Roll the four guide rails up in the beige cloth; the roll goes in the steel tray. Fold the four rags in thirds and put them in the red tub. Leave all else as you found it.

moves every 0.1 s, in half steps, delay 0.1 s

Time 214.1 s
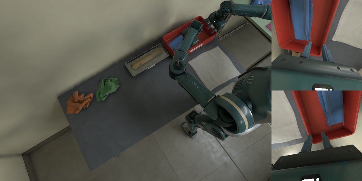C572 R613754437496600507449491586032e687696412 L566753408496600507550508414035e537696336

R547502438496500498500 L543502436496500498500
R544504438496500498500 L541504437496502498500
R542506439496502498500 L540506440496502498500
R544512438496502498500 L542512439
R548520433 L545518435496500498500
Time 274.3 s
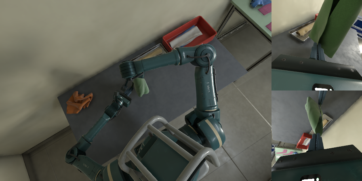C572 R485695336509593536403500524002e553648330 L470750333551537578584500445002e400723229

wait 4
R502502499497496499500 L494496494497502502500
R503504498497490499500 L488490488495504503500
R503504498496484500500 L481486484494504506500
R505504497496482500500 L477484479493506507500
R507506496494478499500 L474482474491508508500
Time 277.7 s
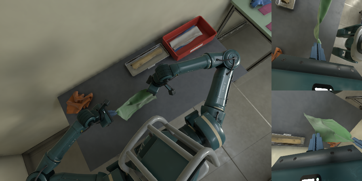C572 R502711314474596494458483411002e588671335 L452717284536590524555500417002e388674211

R519514470493476507500e527512490 L509490461491506512500
R516512476494480506500 L509492469493504511500
R512510481496486505500 L507494477495502508500
R506506487497490502500 L504496483496502505500
R503502493
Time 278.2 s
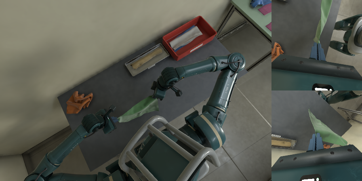C572 R507715306471594484477476406002e595675333 L455714275527595518552501415002e389670211

hold
hold
L500500500500502500500
hold
hold
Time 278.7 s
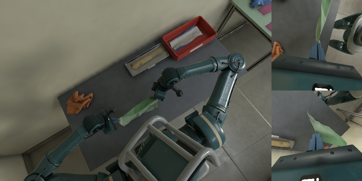C572 R507715306471594482479475405002e595675333 L455714274526595516551500414002e389669211

hold
hold
hold
hold
hold
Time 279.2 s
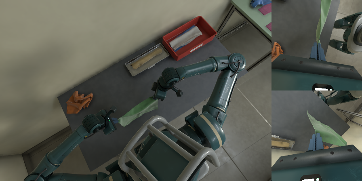C572 R507715306471594482479476405002e595675333 L455714274526595516551500414002e389669211

hold
hold
hold
hold
hold
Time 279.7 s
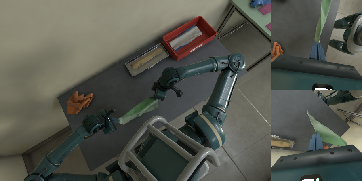C572 R507715306471594482479476405002e595675333 L455714274526595516551500414002e389669211

hold
hold
hold
hold
hold
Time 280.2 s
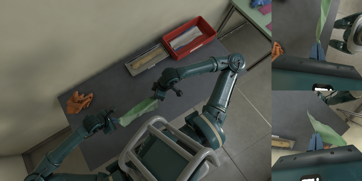C572 R507715306471594482479476405002e595675333 L455714274526595516551500414002e389669211

hold
hold
hold
hold
hold
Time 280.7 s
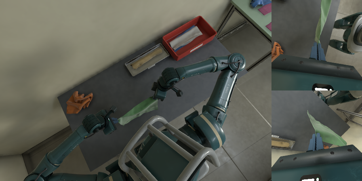C572 R507715306471594482479476405002e595675333 L455714274526595516551500414002e389669211

hold
hold
hold
R498506504 L499504503
R497510507 L496510505
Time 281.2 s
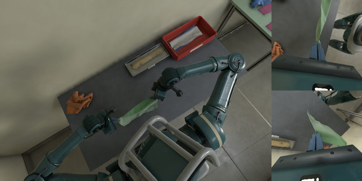C572 R507715306471594482479476405002e595675333 L455714274526595516551500414002e389669211

R493514511500502500500 L492516510
R491518515 L490518513
R489522516499504498500 L487522517
R487526520499506498500 L485526518e501504506
R480530524499506498500 L480532524
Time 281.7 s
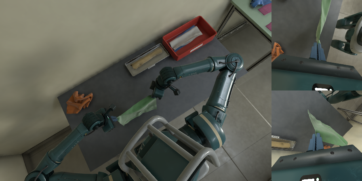C572 R505720309471594482477475406002e594677334 L452719278526595516551500414002e389671212

R476536529499508498500 L476534529499500503500
R472540534498510497500 L472540534
R469544538498512497500 L469544538
R468546539498512497500 L466546537
R468548539498512497500e471510511 L466548537499500503500
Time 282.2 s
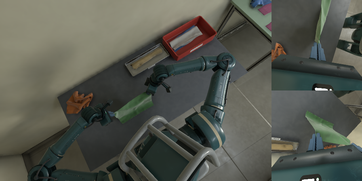C572 R498730318473595483468475409002e588681336 L445729286526595515551500414002e389675216

R466550540498512497500 L468550539
R465550543499512498500 L467554542499500503500
R465552543498514497500 L462554542
R465554543498514497500 L465554543
R467554542498512497500 L464554541499500503500
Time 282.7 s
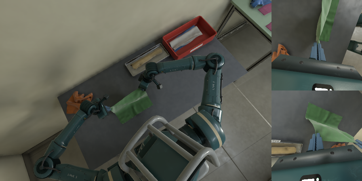C572 R489744329474595484457474414002e579685339 L436743297524596514551500414002e389681222

R467554542499512498500 L466554540e509518534
R467552542499514498500 L467552542e508518532
R466552540498514497500 L466552540501500502500e511520529
R466552540498512497500 L466552537499500503500
R469552538498512497500 L468550536
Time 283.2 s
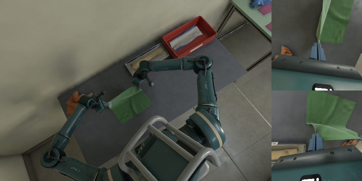C572 R480758339475596485447473419002e568691341 L426757307523596514551500414002e391686230

R472546534499510498500 L473548536
R475546532499508498500 L473548533501500502500
R477548531499508498500 L475548532
R477548531500506500500 L478548530499500503500
R478546530500506500500 L480546529
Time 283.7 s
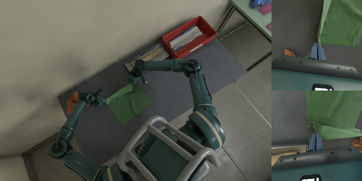C572 R473771348476596485440473424002e558699340 L419770316522597513551500414002e395694238

R481542526 L481540526
R485530518500504500500 L485530518
R491520512 L493520511
L497510507
hold
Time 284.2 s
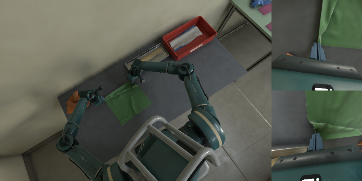C572 R469780354476596485438473426002e550704338 L415778322521597513551500414002e399700244

R500500500
hold
R500500500499502498510 L499500498500500500510
R500500500499502498507 L498500501500500500507
R500500500500500500500
hold
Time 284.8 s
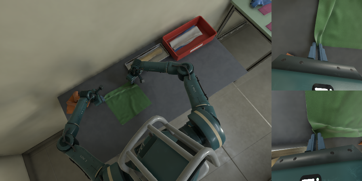C572 R469780354476596485437473427007e549705338 L415778322521597513552500414008e399700244

R500500500500500500497 L500500500500500500497
R500500500
R500500500500500500507 L500500500500500500506
hold
hold
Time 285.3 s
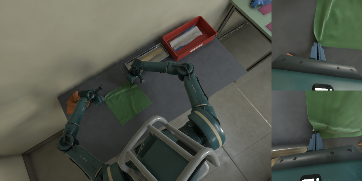C572 R469780354476596485438473427004e550705338 L415778322521597513551500414006e400700245

hold
R500500500500500500506 L500500500500500500508
hold
R500500500500500500507 L500500500500500500507
hold
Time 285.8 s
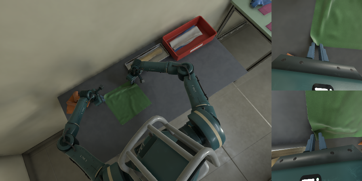C572 R469780354476596485438473427014e550705338 L415778322521597513551500414014e400700245

R501498502500500500505 L497498499500500500505
R503496501 L497496499
R503492501500502500503 L497492499500500500503
R503480501501508497500 L499484498499500503500
R504470500499514494504 L498474497499500503504
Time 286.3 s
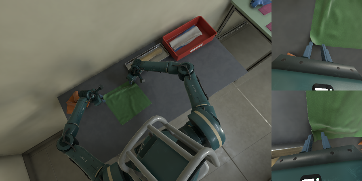C572 R470779354476596485437473427029e550704338 L415778322521597513551500414029e399700244

R506466499499516494500 L499470494498500504500
R508470498497518495500 L499470494498500504500
R507480496497520495500 L501480494498500504500
R504490495497522495500 L501490494
R505498492499522494500 L505498492497500502500
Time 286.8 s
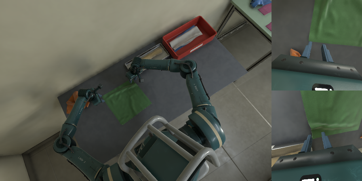C572 R471772353479597487426475438033e552699339 L415771320518598511551501414033e398695243

R506500491499524494500e504486502 L506498491498500504500
R508500490499526494500 L511498491498500504500
R507498489497530495500 L512500488498500504500
R509500488497530495500 L513500487498500504500
R510500487499532494500 L515500486498498504500
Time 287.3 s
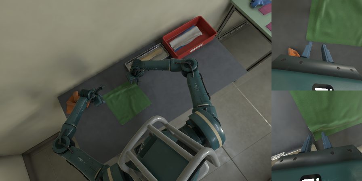C572 R473771351481598491412479458033e553697340 L417770318515598509552500414033e397694243

R511500484499534494500 L518498484498498504500
R510500482498534492500 L519498481498498504500
R512500481498536492500 L519500481498498504500
R512500481499538494500 L519500481498498504500e498490497
R515500482499538494500 L522498482498500504500e499488498
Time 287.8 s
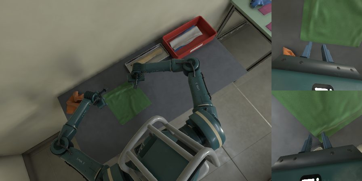C572 R475771347485599494402484487033e555695340 L421770314511599508553501415033e396692241

R513500480499536494500 L523498481498500504500e499490498
R513502480499538494500 L524502478497498502500e498492501
R513500480499538494500e506500501 L522500479497498502500
R515500479499538494500e503496501 L523498481498498504500
R512498478499538494500e500490500 L523496481498498504500
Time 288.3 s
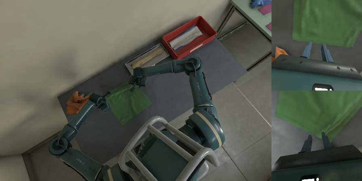C572 R479772341489599498403489522033e557694341 L427771308508600505554500416033e396690241

R514504477498536492500e500498500 L524502478496498505500e499504498
R511500479497534495500e500496500 L523500481e498502501
R512500478497534495500 L523500481498498504500e501500502
R513500480499534494500 L522498482e501498502
R512500481500530496500 L522500482497498502500e502498503
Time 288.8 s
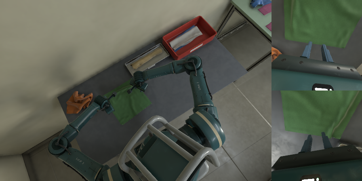C572 R482771336493600499415495552033e557692341 L434770303504600503556501417033e396688241

R511500484500528496500 L518500484497498502500e504498507
R511500484500526496500 L518500484e504498507
R509500485500524496500 L517500485499500503500
R508500486498522497500 L515500486
R507500489498520497500 L514500489498500501500
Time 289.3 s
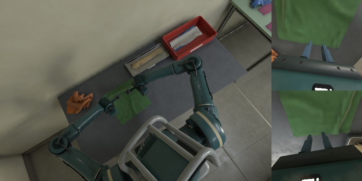C572 R485771331497600500431498572033e557692341 L439770299502600502556500417033e397688242

R506500491499516498500 L511500491498498501500
R505500492501512497500 L510500494
R503500493501508497500 L507500496498500501500
R501500494499506498500 L505500497
hold
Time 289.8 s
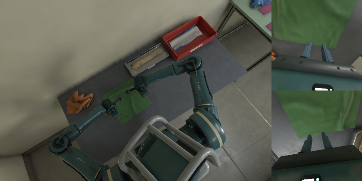C572 R487771329500600500442500581033e557692341 L441770297500600501557500418033e397688243

hold
hold
R502514499500498500503 L499514498500500500503
R501530497 L500530496500498500500
R500542496 L500542493
R501544497 L499544494
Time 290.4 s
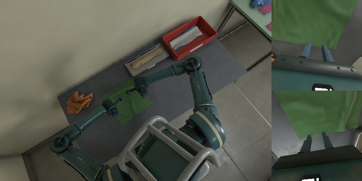C572 R487774328500600500442500582036e556693340 L442773296500600500557500418036e398689243

R503536498 L500538496
R501528497 L501530497
R499518498 L502520499
R500514500 L500514500
L500506500
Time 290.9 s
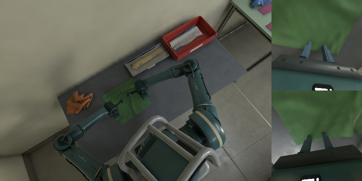C572 R487783328500600500442500582036e555698340 L442782295500600500558500418036e398694244

hold
hold
R500504500500500500493 L500506500500500500493
hold
hold
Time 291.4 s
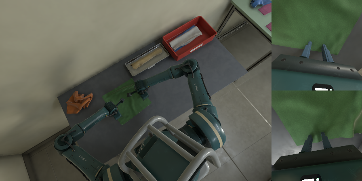C572 R487783328500600500442500582029e555698340 L442782295500600500558501418030e398694244

hold
R500504500500500500494 L499506498500500500494
hold
hold
hold
R500504500500500500494 L500506500499500498494
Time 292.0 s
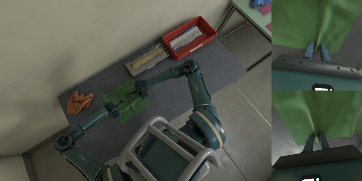C572 R487783328500600500442500582023e555698340 L442782295500600501558501418023e398694244

hold
L499506498500500500500
hold
R500504500497500499494 L499506498500500500494
hold
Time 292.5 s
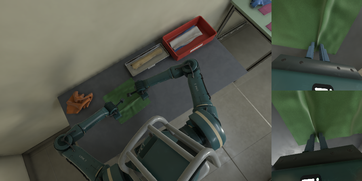C572 R487783328500600501442499582017e555698340 L442782295500600501558501418018e398694244

hold
hold
R500504500500500500496 L500506500500500500496
hold
hold
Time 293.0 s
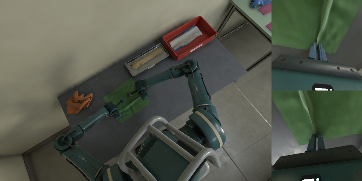C572 R487783328500600500442500582006e555698340 L442782295500600501558501418007e398694244

hold
R502504499500498500495 L499506498499500498495
hold
hold
hold
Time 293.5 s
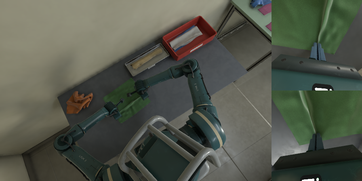C572 R487783328500600500441500581002e555698340 L442782296500600501558500418002e398694244

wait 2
R500494500 L500496500500500500500
R501482502 L500484500
R499468506501502502500 L499468503501500502500
R499458506 L499456506
R501450506503500501500 L500450507503500501500e497468499
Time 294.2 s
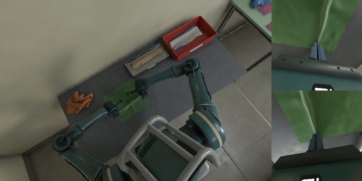C572 R487779328499600500442499582002e556697340 L442778296500600501558501418002e398693244

R501446509 L498446508503500501500
R501444509503500501500 L498444508
R499442510504500502500 L500442512502500503500
R503442512504500502500 L503442512504500502500
R506436517504502502500 L505436516505502504500
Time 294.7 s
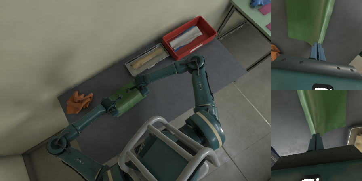C572 R487764331498600503442496581002e559690341 L442763298498600504558504418002e397684243

R511430521507502503500e521458499 L508430521505502504500
R514426527507502503500e529456498 L514426527508502505500
R517424532508502505500e533460496 L517424532508502505500
R519426535508502505500 L519426535508502505500
R520430537508502505500 L520428540508502505500
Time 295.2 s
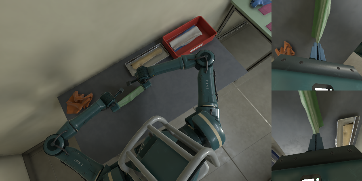C572 R491745337494599509444489582002e566680341 L445744305495599510556511418002e399675244

R521436539508502505500 L520436540508502505500
R521444541508502505500 L521446541509502506500
R521452546508502505500 L521454546509502506500
R524458554508502505500 L520456556509502506500
R527460563510502505500 L522458566509502504500e542476538
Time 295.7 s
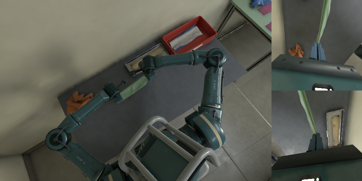C572 R496730348490598516446481582002e576674339 L450728316490598517554519418002e405667251

R530462571510504505500 L524462577510502505500
R530462575509504506500 L524464584509504506500
R528466577509504506500 L525466586509504506500
R527470575509502506500e519492493 L523470582509502506500
R525474567508502505500 L520474575508502505500
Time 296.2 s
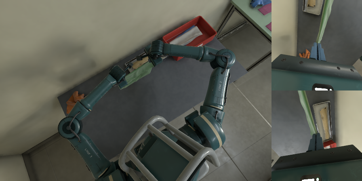C572 R504720368485596524450472582002e584673337 L457718337486596524550528418002e419663262

R521478557507502503500 L517478565508502505500
R516484542506502501500 L512486549507502503500
R511490529504500502500 L507490531
R504494514 L502496515503500501500
R500498504
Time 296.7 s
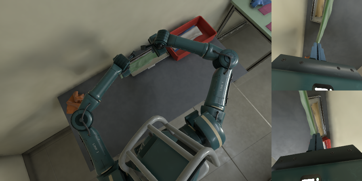C572 R509715379483595528451468581002e587672336 L460714350484595528549532419002e430663270

hold
L499500498
hold
hold
hold
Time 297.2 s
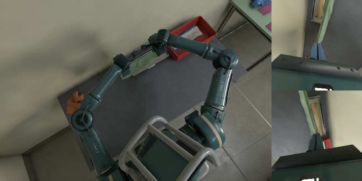C572 R508715380483595528451467581002e587672336 L460714350484594528549533419002e431663270

hold
B500499500
B500497500
B500494500
B500490500
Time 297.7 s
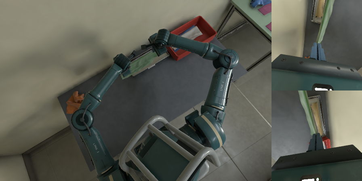C572 R509715380483595528451468581002e587672336 L460714350484594529549533419002e431663270

B500487500
B500485500
B500483500
B500479500
B500477500
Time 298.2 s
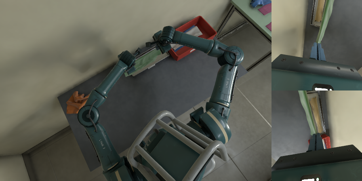C572 R515715384483595528451468581002e593672340 L467714354484594528549533419002e437663274

B500474500
B500472500
B500470500
B500468500
B500466500
